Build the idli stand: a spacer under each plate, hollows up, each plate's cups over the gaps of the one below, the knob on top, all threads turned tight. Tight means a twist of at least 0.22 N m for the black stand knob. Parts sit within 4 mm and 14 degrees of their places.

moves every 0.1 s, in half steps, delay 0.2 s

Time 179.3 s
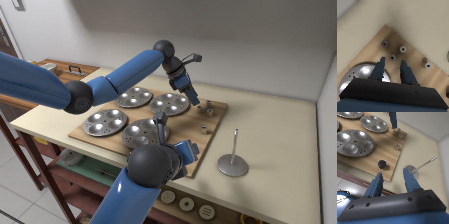C534 R504609362529560575588453503056e442606258 L523619441547588503506500400042e432580392

R444500505505486470500
R448498505505488474500
R461498505503490481500
R475500503501492487500
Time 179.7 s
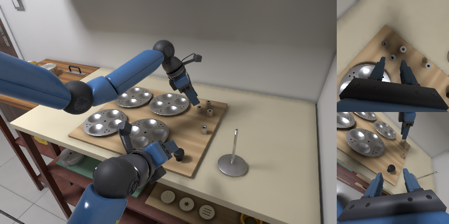C534 R490609364533549580573433511056e441603246 L523619441547588503506500400042e432580392

R487500501502496493500
hold
hold
hold
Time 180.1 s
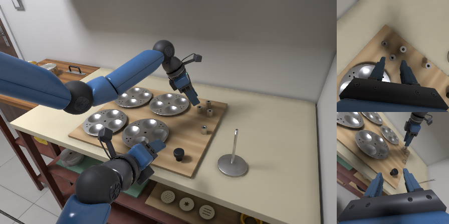C534 R487609364534546582568428512056e441602243 L523619441547588503506500400042e432580392

L507514502
L516530502
L520542503
L522546502
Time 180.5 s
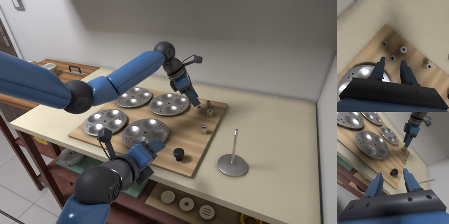C534 R487609364534546582568428512056e441602243 L524623442547588503506500400042e433579392

L515540500
R500500500 L508526499
L502512499
hold
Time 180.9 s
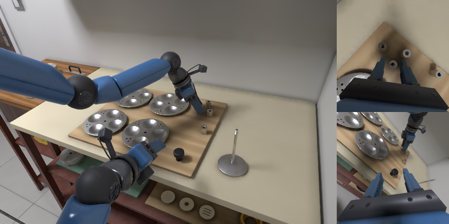C534 R487609364534546582568428512056e441602243 L528631442547588503506500400042e436576393

hold
L500500500500500500460
L500500500500500500460
L500500500500500500460
hold
L500498500500500500463
